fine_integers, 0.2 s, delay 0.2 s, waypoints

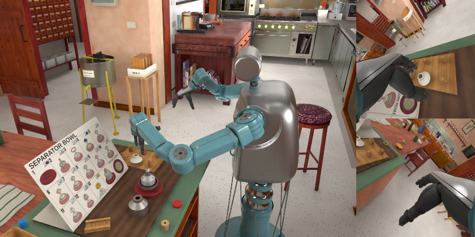R 486 -220 1011, 0 0 -100, 100 0 0, 96, tips 15 -12 123, 21 106 124, 4 106 125. L 598 179 944, 0 0 -100, -58 82 0, 73, tips 15 -2 124, 21 -90 126, 4 -91 126. Base. Camera 54 1303 1697, 26 -86 -44, -96 -29 -1
48647,-21951,101084,22205,22208,-12,9600,1504,-1200,12308,2122,10562,12426,405,10632,12533,59821,17916,94372,9505,-29930,-34,7334,1531,-237,12413,2150,-9047,12581,380,-9095,12563,0,0,0

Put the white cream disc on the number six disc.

48640,-21949,101082,22209,22219,-2,9600,1500,-1198,12308,2123,10560,12426,403,10630,12534,64366,14583,91878,8043,-30388,-42,7379,1540,-202,12411,2145,-9106,12578,385,-9116,12565,-2,54,2
